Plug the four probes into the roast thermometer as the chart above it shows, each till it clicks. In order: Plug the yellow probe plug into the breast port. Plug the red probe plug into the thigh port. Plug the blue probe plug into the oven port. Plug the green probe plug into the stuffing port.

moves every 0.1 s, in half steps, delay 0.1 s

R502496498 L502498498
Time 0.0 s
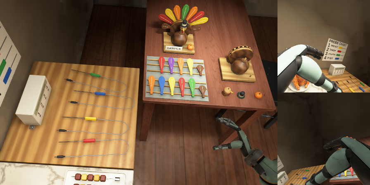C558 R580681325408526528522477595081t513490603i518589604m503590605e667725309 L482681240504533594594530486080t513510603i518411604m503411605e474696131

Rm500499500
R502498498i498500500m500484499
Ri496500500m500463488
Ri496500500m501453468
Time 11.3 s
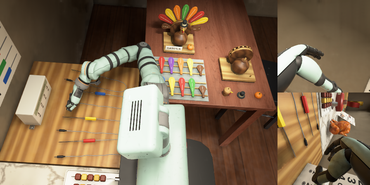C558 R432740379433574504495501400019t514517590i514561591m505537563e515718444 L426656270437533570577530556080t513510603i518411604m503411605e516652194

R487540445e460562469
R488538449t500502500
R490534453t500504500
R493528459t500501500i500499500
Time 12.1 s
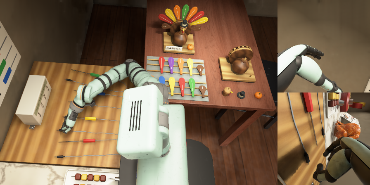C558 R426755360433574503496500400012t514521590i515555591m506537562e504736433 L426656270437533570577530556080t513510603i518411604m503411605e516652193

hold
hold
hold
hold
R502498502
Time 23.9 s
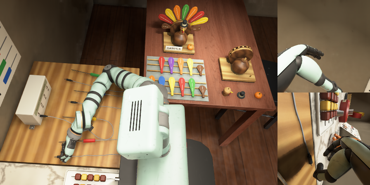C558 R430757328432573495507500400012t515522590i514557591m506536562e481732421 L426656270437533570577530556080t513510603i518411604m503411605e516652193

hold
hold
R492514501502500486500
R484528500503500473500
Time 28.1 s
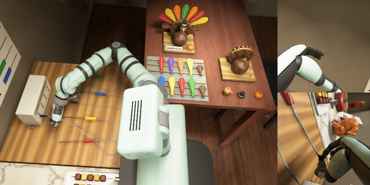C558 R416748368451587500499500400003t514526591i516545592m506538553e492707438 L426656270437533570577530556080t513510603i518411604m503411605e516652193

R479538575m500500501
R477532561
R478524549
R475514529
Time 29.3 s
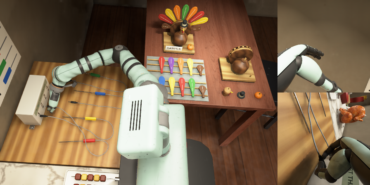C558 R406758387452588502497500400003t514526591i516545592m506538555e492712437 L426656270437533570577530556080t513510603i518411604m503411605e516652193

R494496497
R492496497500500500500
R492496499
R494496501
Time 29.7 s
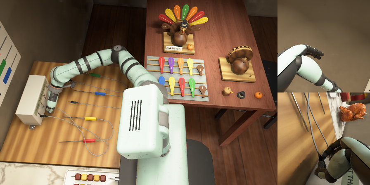C558 R404758386453588503495500400003t514526591i516545592m506538555e490713436 L426656270437533570577530556080t513510603i518411604m503411605e516652193

hold
R500498500
R500498500
hold
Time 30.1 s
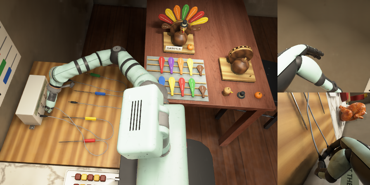C558 R403758386453588503495500400003t515526591i516545592m506538555e490713436 L426656270437533570577530556080t513510603i518411604m503411605e516652193

Rt500503498i501494496
R498498500t501508496i502490493
R496498500t501514492i503485489
R494498501t502519490i504482486m500500499
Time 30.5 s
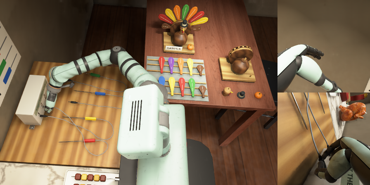C558 R403758386452588503495501400003t515526590i516545591m506538555e489713436 L426656270437533570577530556080t513510603i518411604m503411605e516652193

R490498503t502521488i505481484
R488498503
R488498503m500500499
R486498504
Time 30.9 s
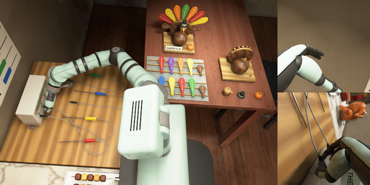C558 R402758386453588502496500400002t515526591i516545591m506538554e488714435 L426656270437533570577530556080t513510603i518411604m503411605e516651193

R484498504
R485498506
R483498506
R485498506
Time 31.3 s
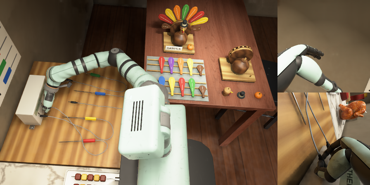C558 R400758386453588502496501400002t517527590i516545591m506538553e487714433 L426656270437533570577530556080t513510603i518411604m503411605e516651194

R485498506 L500498502
R485498506
hold
hold
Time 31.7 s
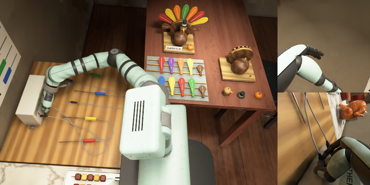C558 R399758386453588503496501400002t518527590i516545591m506538553e486714433 L427656270437532570577530556080t513510603i518411604m503411605e516651194

R496498502t500515492i504485489
R504496500500500500500t500506498i501494497
R506496499t500499500i500501500
hold
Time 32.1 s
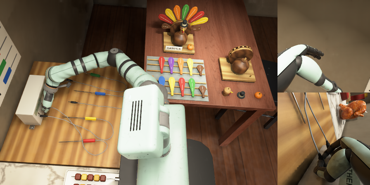C558 R400758386453588502496501400002t518527590i516546592m506538553e487714434 L425656270437533570577530556080t513510603i518411604m503411605e516651194

Rt500498500i500502500
Rt500497500i500502500
R502498500t499494500i499507499m500500501
R502496500t498493500i499509499m500499505
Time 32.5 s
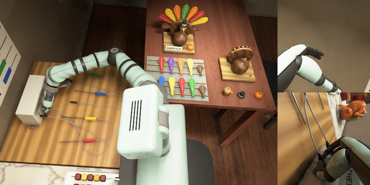C558 R400758386453588503496501400008t518523590i515549592m506538553e487714434 L426656270437533570577530556080t513510603i518411604m503411605e516652193

R508484499t497497501i499508500m500500505
R518470502t498501501m499500505
R537468507501502506500m499500505
R556474513501502510500t499502500
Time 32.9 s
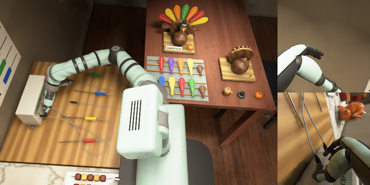C558 R404754387451587503495501400014t515521591i514557592m505537559e491711437 L426656270437533570577530556080t513510603i518411604m503411605e516652193

R571490521500502514500
R580506528500504516500m500500501
R583512532500504516500
R580514530500504516500
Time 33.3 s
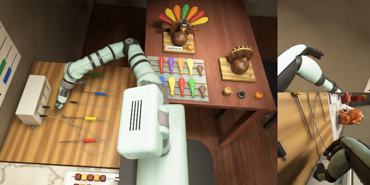C558 R420754393441581505492501400013t514522591i514557592m505537562e510704445 L426656270437533570577530556080t513510603i518411604m503411605e516652193

R570512526500502514500m500500501
R559510521501502510500e549454508
R546508516501502506500
R533504510500500504500
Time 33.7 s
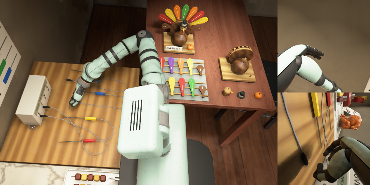C558 R433757398435575507490501401012t514522591i514557592m505537562e522695448 L426656270437533570577530556080t513510603i518411604m503411605e516652193

R519500506
hold
hold
hold
R492514501499500488500
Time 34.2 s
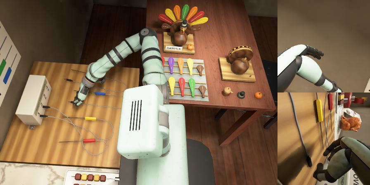C558 R435757399434575507490501400012t514522591i514557592m505537562e524693448 L426656270437533570577530556080t513510603i518411604m503411605e516652193

R482530502497500478500
R482534500497500476500
R486530500497500478500
R494524499
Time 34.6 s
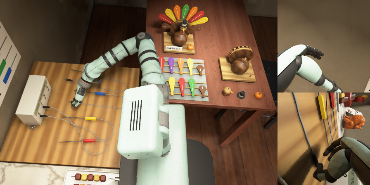C558 R432764399446584505490500400012t514522591i514557592m505537562e518703447 L426656270437533570577530556080t513510603i518411604m503411605e516652194

R500518498500500496500
hold
hold
R502502500
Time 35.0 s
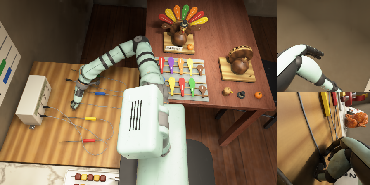C558 R431767399449586505490500400012t514522590i514557591m505537562e517705447 L426656270437533570577530556080t513510603i518411604m503411605e516652193

hold
Rt501503500i500498500
Rt501505500i501496500
hold
Ri501496501
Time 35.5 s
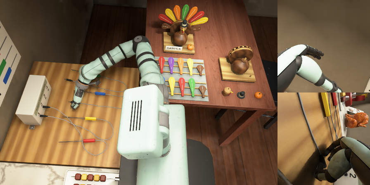C558 R431767399449586505490500400009t514525590i515555591m505537562e516705447 L426656270437533570577530556080t513510603i518411604m503411605e516652193

Ri500496501
Ri500496501
Rt500502500i500495500
hold
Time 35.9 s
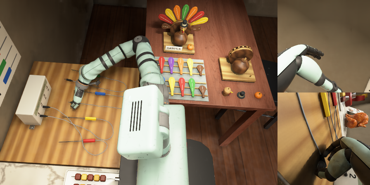C558 R431767398449586504490500400005t514527590i515552591m505537562e516705447 L426656270437533570577530556080t513510603i518411604m503411605e516652193

Rt500502500i500495500
Rt500503501
Ri500498501
Rt500500499i500499499
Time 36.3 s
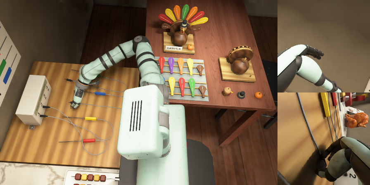C558 R431767398449586505490500400002t514529591i515549591m505537562e517705447 L426656270437533570577530556080t513510603i518411604m503411605e516652194

Rt501502498i501496498m500500498
Rt501505496i501493496m500500497
R502500502
R502488502t501506498i501493498m500500497
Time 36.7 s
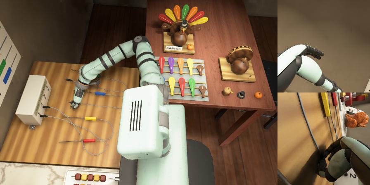C558 R431767399449586505490500400001t514529589i515549590m505537560e516705447 L426656270437533570577530556080t513510603i518411604m503411605e516652194

R500476504
R489466509500498500500t501505498i501495498m500500497
R476462515t501503499i501497499
R461470525500496498500i501498499m500500497
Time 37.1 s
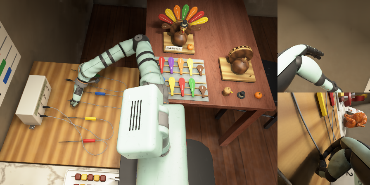C558 R429762400449586504491500400001t514529590i515548591m505537557e516703447 L426656270437533570577530556080t513510603i518411604m503411605e516652193

R448480535500494498500i500498499
R444488535500496498500
R446492533502496498500t500504498i500497498m500501498
R453492526i501496498
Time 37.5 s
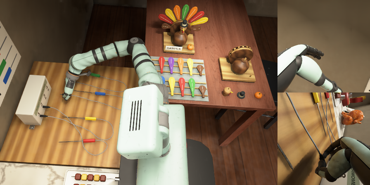C558 R418759407451587502495499400001t515529590i515548591m505537555e507709444 L426656270437533570577530556080t513510603i518411604m503411605e516652193

R460494519t501505497i501495497
R467494512t501506497i501494497
R474496505t501507497m500500499
Rt501506498
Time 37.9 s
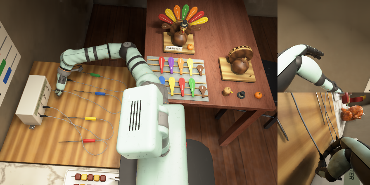C558 R409758411451587502496500400002t515529590i515548591m505538553e500712441 L426656270437533570577530556080t513510603i518411604m503411605e516652193

R498496498500500500500t500503499i500497499
Rt500502499i500498499m500500501
hold
R502498500
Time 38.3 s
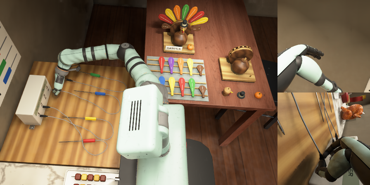C558 R408758411451587502496500400002t515529590i515548591m505538553e499712441 L426656270437533570577530556080t513510603i518411604m503411605e516652193

R498498500500498502500t500504499i500496499m500500501
R492496501
R490496501502498502500
R490498499
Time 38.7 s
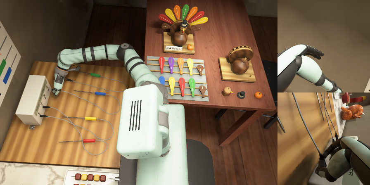C558 R406758412451587501497500400002t514529590i515548592m505538554e498713440 L426656270437533570577530556080t513510603i518411604m503411605e516652193

R492496499
R494496499
hold
Ri501496497
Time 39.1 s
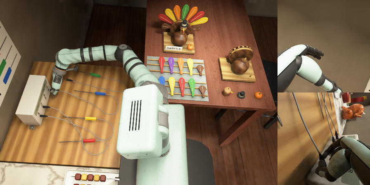C558 R404758412451587502498501400001t515529591i515548592m505538554e496713439 L426656270437533570577530556080t513510603i518411604m503411605e516652193

Rt501505498i501495497
Rm500500499
R500496500t501508496i502492496
R498496500t501514492i503487492m500499500
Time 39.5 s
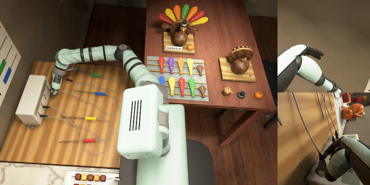C558 R404758412450587502498501400001t515529591i515548592m505538554e496713439 L426656270437533570577530556080t513510603i518411604m503411605e516652193

R496496500t502521486i504481485m500500501
R494498501t503522486m501500500
R490498503t503522485i505480485m500501499
R488498503
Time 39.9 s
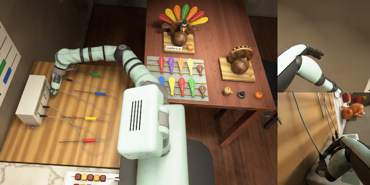C558 R403758412450587502498500400001t515529591i516548591m506538554e495714438 L426656270437533570577530556080t513510603i518411604m503411605e516652193

R488498503
R486496504
R484496504
R484496504t501520488i505479484e485496494
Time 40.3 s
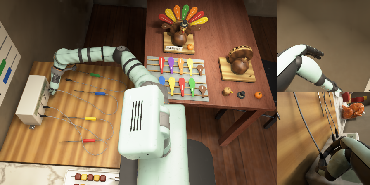C558 R402759412451587502498501400000t517531589i515548592m505538553e493715437 L427656270437533570577530556080t513510603i518411604m503411605e516652194

R484496504e485496494
R486494504e487500494
R484494502e487500492
hold
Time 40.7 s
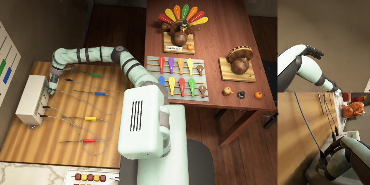C558 R400759412451587502498501400000t517532589i516549592m505538553e491714436 L427656270437533570577530556080t513510603i518411604m503411605e516652194

hold
R488494503
hold
R492494501t500514492i503483489
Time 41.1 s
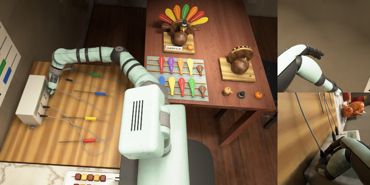C558 R399759413450587502498501400000t518533588i516548592m505538553e491714436 L426656270437533570577530556080t513510603i518411604m503411605e516652194

R502492500t500504498i501494497
R512488497t500497501i499503501
R514488496t500495501i499505501
Rt500495501i499505500
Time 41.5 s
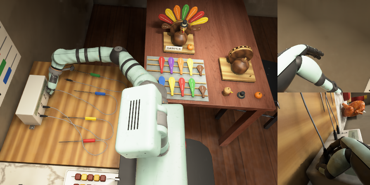C558 R399760413450587502498501400000t517533588i516547592m505538553e492714437 L425656271437533570577530556080t513510603i518411604m503411605e516652193

Rt500496500i500503499
Rt500494501i500506499m500500501
Rt498492502i499507499m500499504
R502496500m500500505
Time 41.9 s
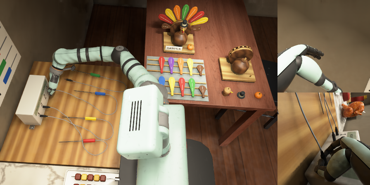C558 R400759413450587502498501400006t517527589i515554592m505538553e492714437 L426656270437533570577530556080t513510603i518411604m503411605e516652193

R510482501t497497501i499502500m500500505
R521468503500502502500t498499500m500500505
R538468517501506510500i500499500m500499504
R555478535502512518500m500499503
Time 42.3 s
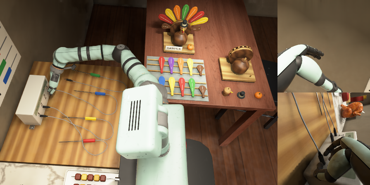C558 R403755414449586503496501400012t515523591i514558592m505537560e498710441 L426656270437533570577530556080t513510603i518411604m503411605e516652193

R563494551503516524500
R564510559501518524500m500500501
R560514557501516522500
R550512548502514520500
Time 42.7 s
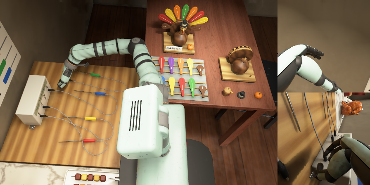C558 R416755425436576511484501401012t514522590i514557592m505537562e519706447 L426656270437533570577530556080t513510603i518411604m503411605e516652193

R539510537502510514500e553494505
R528506529501506508500
R516502514
R506500503
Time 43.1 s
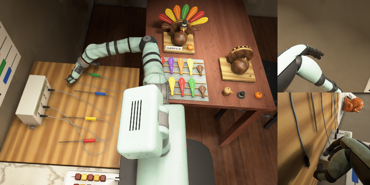C558 R423757433431570516477500403012t514522590i514557592m505537562e527706448 L426656270437533570577530556080t513510603i518411604m503411605e516652193

hold
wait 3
R502496498
R501496496
hold
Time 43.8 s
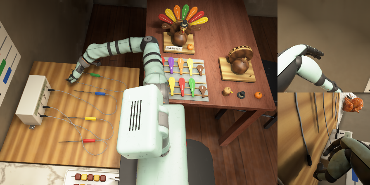C558 R423757433431570516477500403012t514522590i514557592m505537562e527706448 L426656270437533570577530556080t513510603i518411604m503411605e516652193

hold
hold
R496506500497500490500
R488516501495500478500
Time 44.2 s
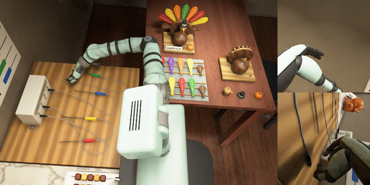C558 R423758433433572516477500403012t514522590i514557592m505537562e526706448 L426656270437533570577530556080t513510603i518411604m503411605e516652193

R486522502495500474500
R486522502495500474500
R490520501495502478500
R496518500496502486500
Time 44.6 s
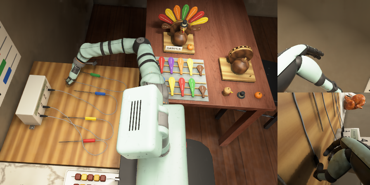C558 R420764434447584512477500403012t514522590i514557592m505537562e517708446 L426656270437533570577530556080t513510603i518411604m503411605e516652193

R500516500499500494500
R502512498
R502504498
hold
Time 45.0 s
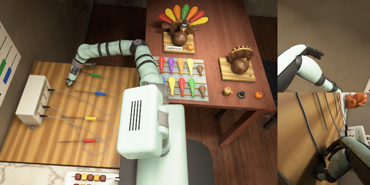C558 R420767434449585512477500403012t514522590i514557591m505537562e515710446 L426656270437533570577530556080t513510603i518411604m503411605e516652193

hold
hold
Rt501505500i501496500
hold
hold
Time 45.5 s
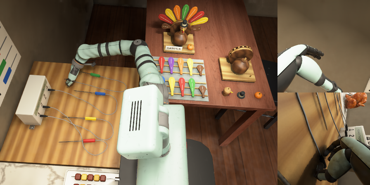C558 R420767433449585512477500403008t514525590i515555591m505537562e515710446 L426656270437533570577530556080t513510603i518411604m503411605e516652193

Ri500496500
Ri500496501
R502502502500500500500i500496501
Rt500502501i500496501
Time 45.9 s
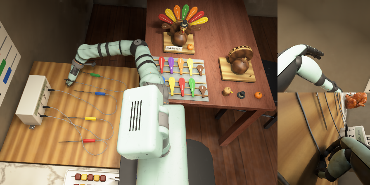C558 R420767433449585512477500403004t514527590i515552591m505537562e515710446 L426656270437533570577530556080t513510603i518411604m503411605e516652193

Ri500496500
Rt500503500i500495500
Rt501503500i501495500
Rt501500499i500499499
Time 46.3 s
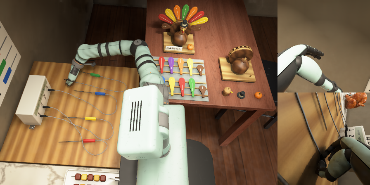C558 R420767433450586512477500403001t514529591i515549591m505537562e515710446 L426656270437533570577530556080t513510603i518411604m503411605e516652193

Rt501503498i501497498m500500498
Rt501506496i501494496m500500497
hold
R502492500i501494498m500500497
